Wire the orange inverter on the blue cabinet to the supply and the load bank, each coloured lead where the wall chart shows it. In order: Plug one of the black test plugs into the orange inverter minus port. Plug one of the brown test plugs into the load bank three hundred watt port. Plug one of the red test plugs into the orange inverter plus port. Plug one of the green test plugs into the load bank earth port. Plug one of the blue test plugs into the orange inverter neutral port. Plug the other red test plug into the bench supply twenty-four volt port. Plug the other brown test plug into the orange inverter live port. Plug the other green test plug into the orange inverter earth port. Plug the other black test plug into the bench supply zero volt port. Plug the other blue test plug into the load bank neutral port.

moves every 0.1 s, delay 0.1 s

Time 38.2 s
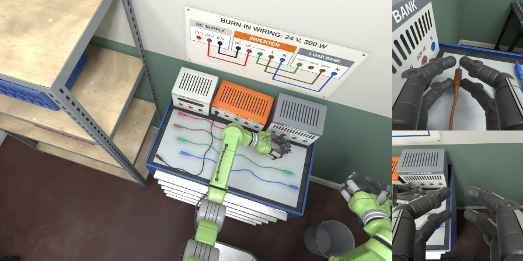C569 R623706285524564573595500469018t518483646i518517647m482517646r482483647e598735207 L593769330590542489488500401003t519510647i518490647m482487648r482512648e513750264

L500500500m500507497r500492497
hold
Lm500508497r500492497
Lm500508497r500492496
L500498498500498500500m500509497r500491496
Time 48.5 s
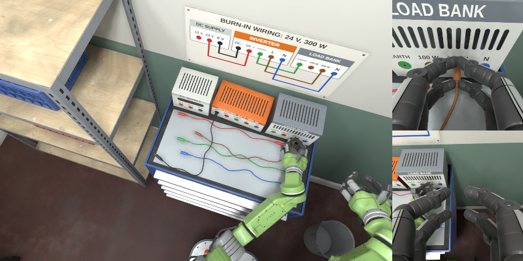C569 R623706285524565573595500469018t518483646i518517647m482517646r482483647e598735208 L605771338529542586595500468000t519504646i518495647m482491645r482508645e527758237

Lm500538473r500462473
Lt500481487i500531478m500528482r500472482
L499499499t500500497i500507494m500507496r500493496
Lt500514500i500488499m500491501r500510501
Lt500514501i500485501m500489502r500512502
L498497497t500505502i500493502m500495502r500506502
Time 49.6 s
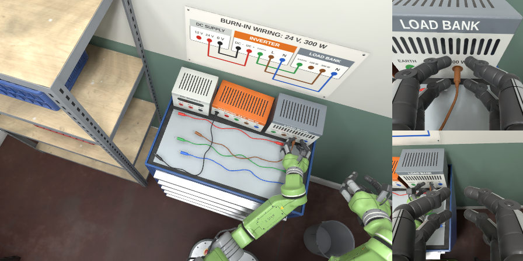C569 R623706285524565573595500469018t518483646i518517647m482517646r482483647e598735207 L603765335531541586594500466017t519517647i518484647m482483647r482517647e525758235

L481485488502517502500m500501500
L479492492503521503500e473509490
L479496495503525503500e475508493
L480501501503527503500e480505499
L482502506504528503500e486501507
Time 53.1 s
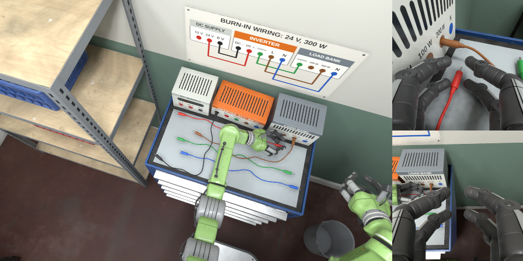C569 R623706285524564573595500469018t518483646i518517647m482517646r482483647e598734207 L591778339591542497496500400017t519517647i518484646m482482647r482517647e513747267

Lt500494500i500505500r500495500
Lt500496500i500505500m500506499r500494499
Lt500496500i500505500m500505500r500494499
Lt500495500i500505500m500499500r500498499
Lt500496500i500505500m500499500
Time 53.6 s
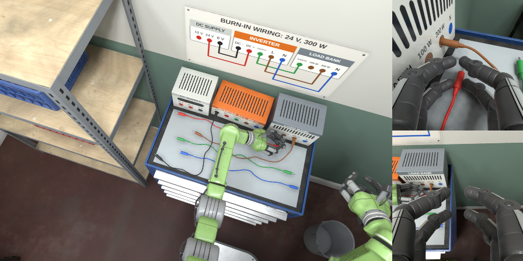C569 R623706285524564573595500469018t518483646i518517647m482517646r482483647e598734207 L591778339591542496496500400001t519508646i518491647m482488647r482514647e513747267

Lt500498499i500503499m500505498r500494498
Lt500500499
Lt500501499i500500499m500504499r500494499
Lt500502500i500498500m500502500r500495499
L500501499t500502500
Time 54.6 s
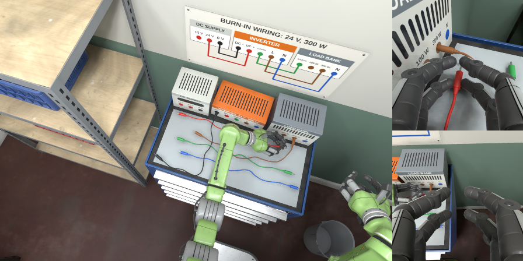C569 R623706285524565572595500469018t518483646i518517647m482517646r482483647e598734207 L590773336590543496496500400003t519509646i518490646m482487648r482512648e512748264

L498489494m500506498r500493497
Lm500507497
L500500500
Lm500508497r500493497
Lm500508497r500492497
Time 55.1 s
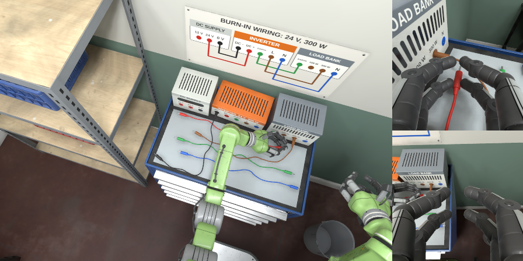C569 R623706285524565572595500469018t518483646i518517647m482517646r482483647e598734207 L590769334590543496496499400003t519509646i518490646m482488647r482512648e511748262

hold
L500498498m500509496
Lr500491496
Lm500510496
hold
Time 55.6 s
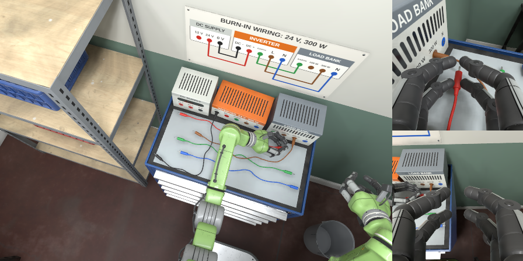C569 R623706285524564573595500469018t518483646i518517647m482517646r482483647e598734207 L590769334590543496496500400003t519509646i518490646m482488647r482512647e512748262

hold
L488487492500491500500m500511496r500490495
L476475484500481500500
L470468479501476499500r500489495
L470467479501476499500m500512496
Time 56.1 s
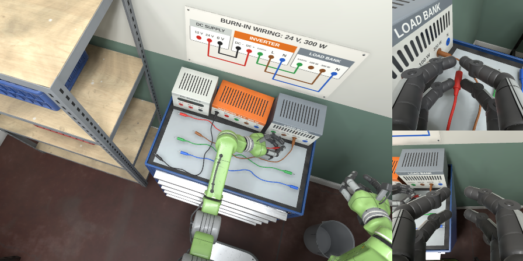C569 R623706286524565572595500469018t518483646i518517647m482517646r482483647e598734207 L584763331590543511513500401003t519509646i518490646m482489647r482512647e508753254

L470470484500476499500r500488496
L468474490500475499500
L466480498500476499500r500487495
L462485505500476499500m500512495
L459491513500476500500
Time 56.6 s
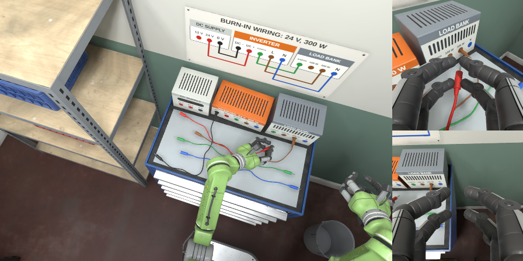C569 R623706285524565572595500469018t518483646i518517647m482517646r482483647e598734207 L567750327577542548553500415003t519509646i518490646m482489647r482512647e502758232

L456497520501475500500r500486494
L454502526501475500500m500513494
L454508530500476500500r500485494
L457513531500477500500
L460518531501478500500m500513494
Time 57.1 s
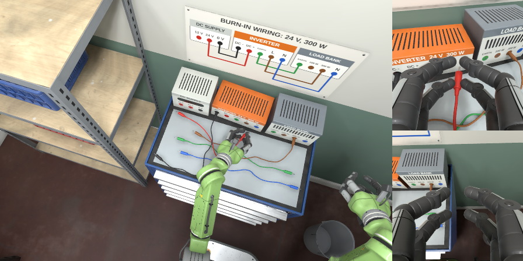C569 R623706285524564573595500469018t518483646i518517647m482517646r482483647e598734207 L544751340552542575582500443003t519509646i518490646m482489647r482512647e499759225

L467523528501480500500r500484493
L474525525501483500500m500514494
L481528522500487500500
L487529519500490500500r500483493
L495527516
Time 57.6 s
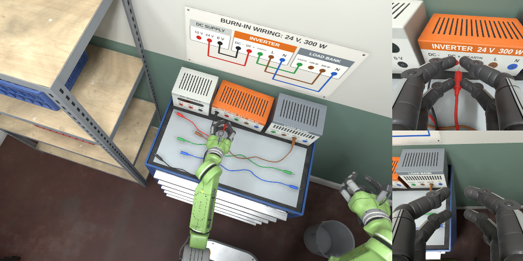C569 R623706285524564573595500469018t518483646i518517647m482517646r482483647e598734207 L530763354529541586595499469003t519509646i518490646m482489647r482511647e500761227

L501522512501497501500r500483492
L502512506
L501504501m500515494r500483492
L500500499500500500500r500482492
hold
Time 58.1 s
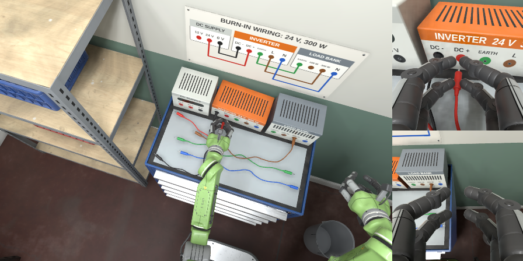C569 R623706285524565572595500469018t518483646i518517647m482517646r482483647e598734207 L530770359525541588596500472003t519509646i518490646m482489647r482511647e500762229

hold
Lm500516493
L500500500r500482491
L503499506500502500500
L505499513500503500500r500481491
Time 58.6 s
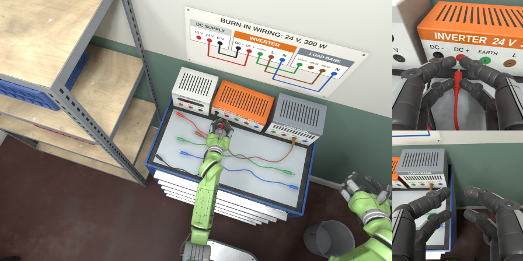C569 R623706285524565572595500469018t518483646i518517647m482517646r482483647e598734207 L530771359525541588596500472003t519509646i518490646m482489647r482511647e500762230

L506499514501502500500m500517492
L504499510502501499500
L503499507505500498500
L502500505507500497500
L503499505507500497500m500517492
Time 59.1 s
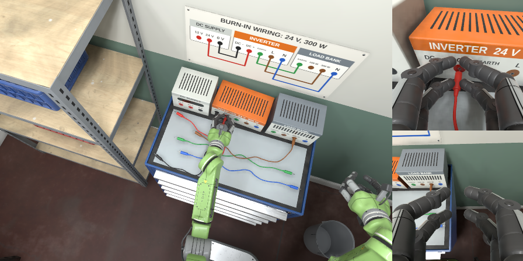C569 R623706285524565573595500469018t518483646i518517647m482517646r482483647e598734207 L532771365528537589595500470003t519509646i518490646m482489647r482510647e501761235

L502499505506500498500t500503500i500497500m500515492r500484491
L501500503503500499500t500509500i500492500m500509493r500490492
L500500500t500510500i500491500m500506494r500494493
L500499499m500505495r500496495
Lm500504497r500497497
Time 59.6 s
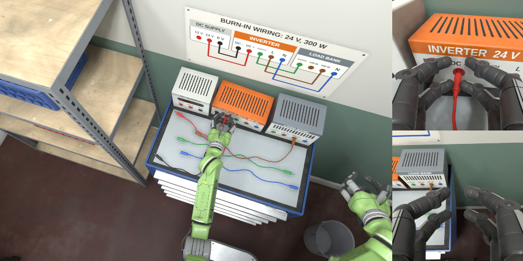C569 R623706285524565572595500469018t518483646i518517647m482517646r482483647e598734207 L533771366529531591595499470019t519518646i518483646m482488644r482511643e501762234

Lm500502498r500498499
Lm500501500r500499500
Lm500499500r500501501
Lm500498501r500502501
Lm500497502r500503502
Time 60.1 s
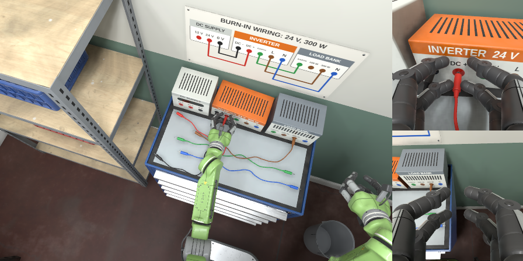C569 R623706285524564573595500469018t518483646i518517647m482517646r482483647e598734207 L533770366529530591595499470023t519520646i518481646m482487643r482512643e501762234

Lm500495502r500505502
Lm500495502r500505502
Lr500504502
Lm500498501r500503501
hold
L499499498500501500500t500499500i500502500m500501500r500498500
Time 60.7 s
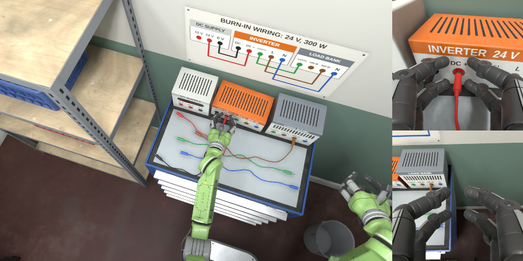C569 R623706285524565573595500469018t518483646i518517647m482517646r482483647e598734207 L533770366529531591595499470023t519520646i518481646m482481646r482519646e501762234

L497501494495505502500i500503499m500502499r500497499
L495502488489509505500t500491497i500514495m500513495r500486495
L495500490490507504500t500497500i500503500m500503500r500497500
Lt500497501i500501502m500501502r500499502
L499500498499501501500t500499502i500499503m500499503r500501503
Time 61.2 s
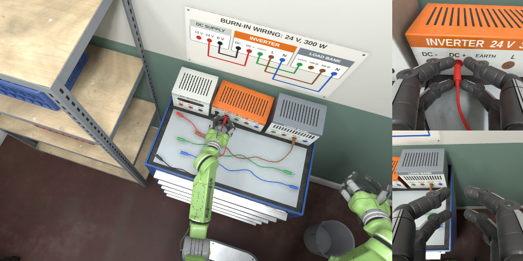C569 R623706285524565573595500469018t518483646i518517647m482517646r482483647e598734207 L532771362535541584592500462009t519514645i518489644m482488644r482511644e500761234

Lt500497501i500503501m500502501r500497501
Lt500495500i500505500m500505500r500495500
Lt500495500i500506500m500505500r500494500
Lt500495500i500505500m500505500r500495500
Lt500495500i500505500m500500499r500500499
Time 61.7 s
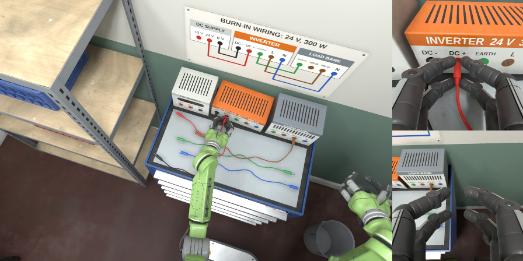C569 R623706285524565572595500469018t518483646i518517647m482517646r482483647e598734207 L532772362535542584592500461003t519510647i518491647m482489647r482510647e500761235

L500498500t500495498i500508497m500509497r500490496
L500498501t500484491i500524486m500525487r500474486
L502498502502500505500t500475484i500536474m500538476r500461475
L504498503505500511500t500472481i500540469m500542470r500458469
L506498503507500515500
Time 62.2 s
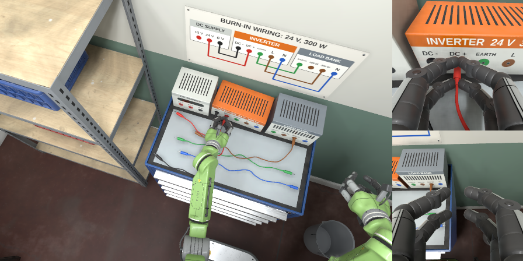C569 R623706285524565573595500469018t518483646i518517647m482517646r482483647e598734207 L532771362535542584592502461000t519505646i518495646m482491646r482507646e500761235

L506499504507500515500
L504499506503500505500t499473482
L501498507498500492500
L499497508494500483500
L499498509493500481500
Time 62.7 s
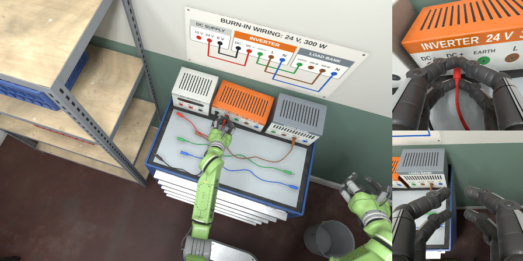C569 R623706285524564573595500469018t518483646i518517647m482517646r482483647e598734207 L533771363529542586591515461000t518505645i518496646m482492646r482507646e501761235

L499498510493500481500
L499498509494500483500
L501497506499500494500
L503497505505500507500
L503496502507500510500
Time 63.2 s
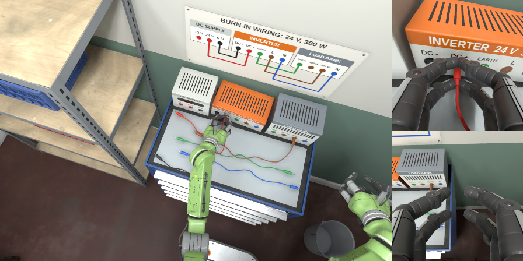C569 R623706285524564573595500469018t518483646i518517647m482517646r482483647e598734207 L532772364540543581591487461000t518505645i518496646m482492646r482507646e500760239

L501494499505499507500m500535473r500464472
hold
L500494499502500501500r500463472
L500494499m500536473
hold
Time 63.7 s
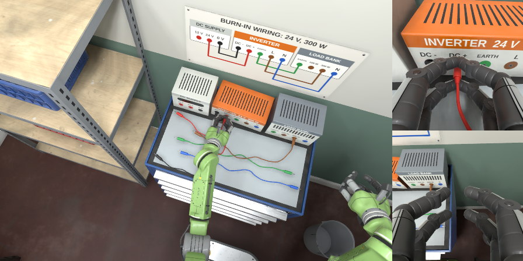C569 R623706285524565572595500469018t518483646i518517647m482517646r482483647e598734207 L532772364535543583592499461000t518505645i518496646m482496644r482503645e500760237

Li500539470m500536473
L500497499t500481488i500530479m500528481r500471480
L500499498500500500500t500498497i500508494m500507495r500493494
Lt500512501i500488500m500489501r500512501
Lt500513501i500485501m500486501r500515501
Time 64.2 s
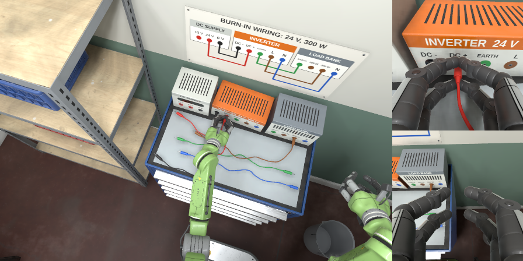C569 R623706285524565572595500469018t518483646i518517647m482517646r482483647e598734207 L532772364536543583592500461000t518507645i518495645m482494644r482505645e500760237

Lt500511502m500486503r500516503
L499500498r500509501
Lr500503500
Lm500499500
Lr500499500
Lm500499500
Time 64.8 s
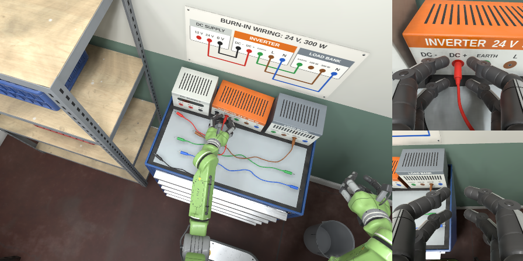C569 R623706285524565572595500469018t518483646i518517647m482517646r482483647e598734207 L532772364536543583592500461022t518519647i518481646m482481647r482520646e500760237

hold
L499498498t500498500i500502500m500502500r500498500
L498490495t500497499i500503499m500503499r500497499
L497481491t500492498i500510497m500510497r500490497
L502476485501504500500t500499500i500501500m500501500r500499500
L508477479501509500500m500498501r500501501
L515480475501515500500
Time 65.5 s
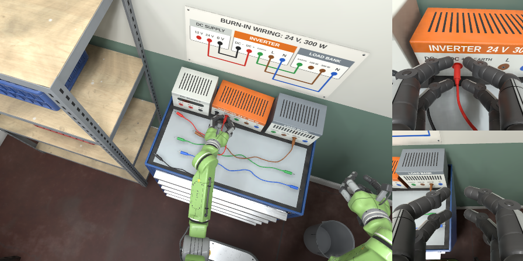C569 R623706285524565572595500469018t518483646i518517647m482517646r482483647e598734207 L532766361537543583591500459011t518514646i518487645m482487645r482514645e500760235

L521483474500519500500i500498501
L528488472500523500500
L534493471500527499500
L537497471500529499500
L539498471500530500500
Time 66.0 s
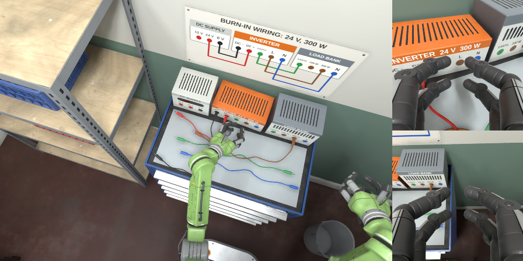C569 R623706285524565573595500469018t518483646i518517647m482517646r482483647e598734207 L544759347562542566573500431018t518517647i518483647m482483646r482517646e499759233

L539500471500531500500
L539501471500531500500
L538502472500531500500
L537504472500531500500
L537505473499530500500
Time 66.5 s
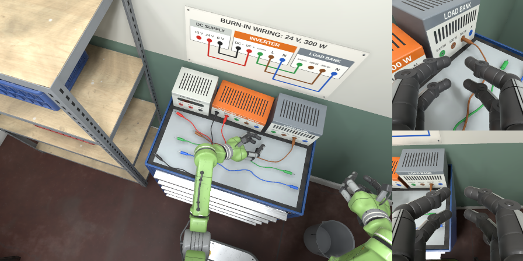C569 R623706285524565573595500469018t518483646i518517647m482517646r482483647e598734207 L564760331587542527529501404018t518517647i518483647m482483646r482517646e501756241

L537506473499530500500
L536507474500528500500
L534510475500526500500
L530515478500520500500
L524518482500514500500
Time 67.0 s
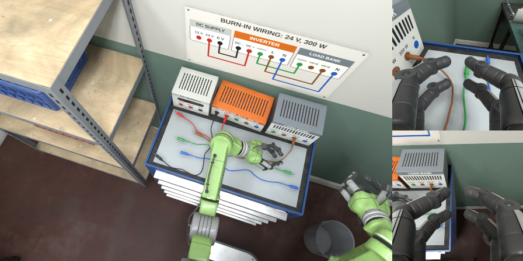C569 R623706285524565572595500469018t518483646i518517647m482517646r482483647e598734207 L583764317589542483481501402018t518517647i518483647m482483646r482517646e508750254

L514514488500508500500
hold
L500500498500500500500
hold
L500500499
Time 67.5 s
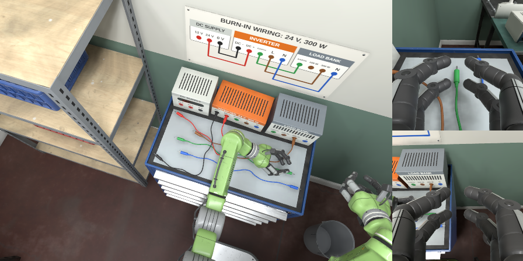C569 R623706285524565573595500469018t518483646i518517647m482517646r482483647e598734207 L590769312586542471468500405018t518517647i518483647m482483646r482517646e512749257

L507505497
L514511495
L516515494
L514515495
L509514496499499500500
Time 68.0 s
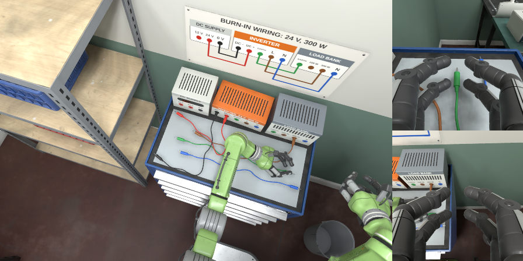C569 R623706285524565572595500469018t518483646i518517647m482517646r482483647e598734207 L594773311586542471468500405018t518517647i518483647m482483646r482517646e513750257

L505513497
L502509498
hold
hold
hold
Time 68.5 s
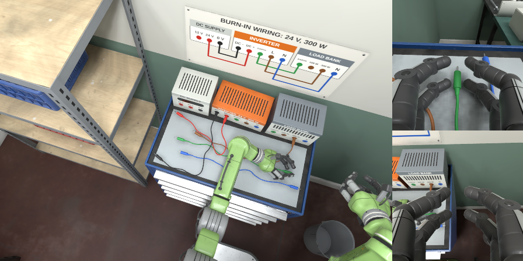C569 R623706285524565573595500469018t518483646i518517647m482517646r482483647e598734207 L597778310586542471468499405018t518517647i518483647m482483646r482517646e514751256

L499501499501500500500
Lt500497500i500503500m500502500r500498500
L499502499501500501500t500495500i500505500m500504500r500495500
Lt500495500i500505500m500505500
L499502499t500495500i500505500m500505500r500494500
Lt500495500i500505500m500505500r500494499
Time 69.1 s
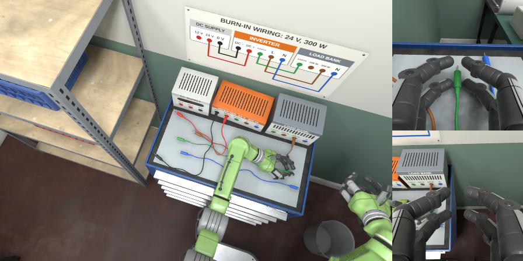C569 R623706285524564573595500469018t518483646i518517647m482517646r482483647e598734207 L597778310586543471468500405008t518512647i518488647m482487647r482516647e514751256

Lt500495500i500505500m500505500r500493499
Lt500495500i500505500m500501500r500492499
Lt500495500i500505500r500497499
Lt500503500i500498500m500501500r500494499
Li500498499m500502499r500493498
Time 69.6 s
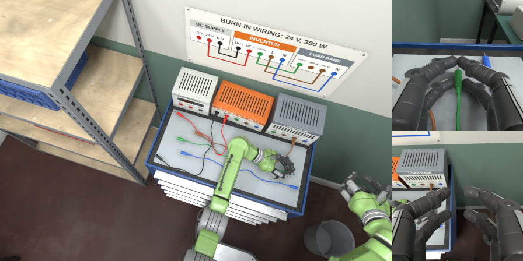C569 R623706285524564573595500469018t518483646i518517647m482517646r482483647e598734207 L597778310586543471468500405000t518506647i518492648m482489647r482515648e514751256

Lm500503499
Lr500492498
Lm500503499r500491497
L500501499r500490497
L500499499m500504499r500490496
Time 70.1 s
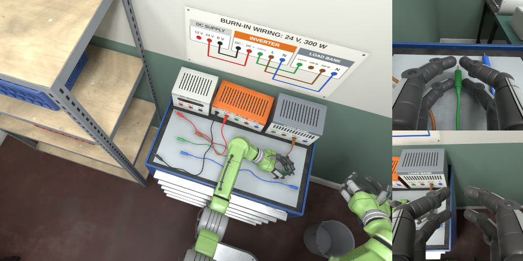C569 R623706285524564573595500469018t518483646i518517647m482517646r482483647e598734207 L597778310586543471468500405003t518509647i518490647m482489647r482514648e514751256

L500491499m500504498r500489496
L500482499m500505498
L499476499m500506497r500490496
L499477499m500508497
L499485499
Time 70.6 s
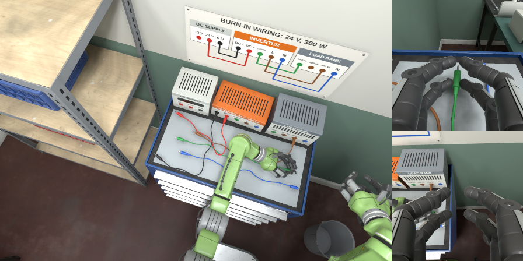C569 R623706285524565572595500469018t518483646i518517647m482517646r482483647e598734207 L597772310586543472468500405003t518509647i518490647m482487648r482510647e514750256

L500493499m500509497
Lm500510497
hold
Lm500511496
Lm500512496r500490496
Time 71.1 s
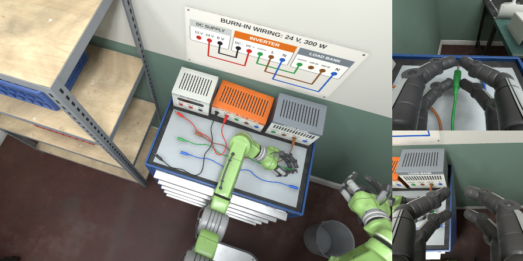C569 R623706285524565572595500469018t518483646i518517647m482517646r482483647e598734207 L597769310586543471468500405003t518509647i518490647m482487648r482510647e514749256

L498498500500495500500
L495496503500486500500m500513495
L493494505500478500500
L492493506500475500500m500513495
L492492506500475499500m500514494r500489495
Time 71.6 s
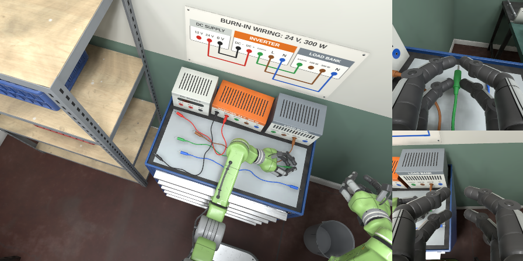C569 R623706285524565572595500469018t518483646i518517647m482517646r482483647e598734207 L595768313590543490489500401003t518509647i518490647m482488648r482511647e511753249

L493493506500475499500e490514467
L493493507500475500500m500515494e491512469
L493494507500475500500r500488495e493509470
L494493507501475500500m500515494e493506473
L494494506501474500500e494504475
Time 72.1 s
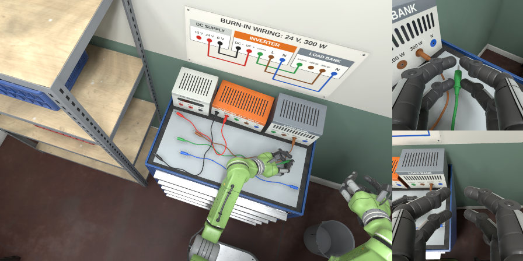C569 R623706285524565572595500469018t518483646i518517647m482517646r482483647e598734207 L592764318585543529533499405003t518509647i518490647m482489647r482512647e506759234

L493493506501474500500m500515493r500487494e496502479
L493493507500475500500r500486494e497501484
L493494508500475500500e500501490
L493496509500475500500m500516493
L492498511500474500500r500485494
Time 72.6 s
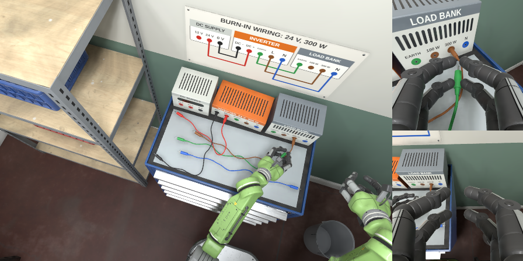C569 R623706285524565573595500469018t518483646i518517647m482517646r482483647e598734207 L588761323565543563570500428003t518509647i518490647m482489647r482512647e505760224

L491501514500474500500
L490504516501476500500r500484493
L491507517501478500500
L491511518500481500500
L493513518500483501500m500517492r500483493
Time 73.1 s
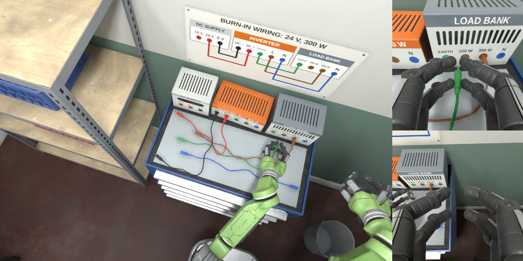C569 R623706285524565573595500469018t518483646i518517647m482517646r482483647e598734207 L582763331535542584593499462003t518509647i518490647m482489647r482512647e509759225

L496515516500488501500
L499517513500494500500
L500515509r500482492
L500508504m500518492
hold
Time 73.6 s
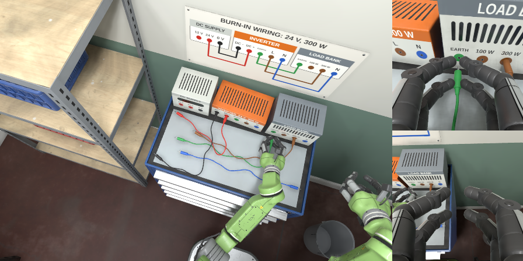C569 R623706285524565572595500469018t518483646i518517647m482517646r482483647e598734207 L581770339523542588597499475003t518509647i518490647m482489647r482512647e513759230

Lr500481492
hold
L500498503499501501500r500481491
L502498512499504501500m500519491r500480491
L503498516499505500500
L502500513500503500500
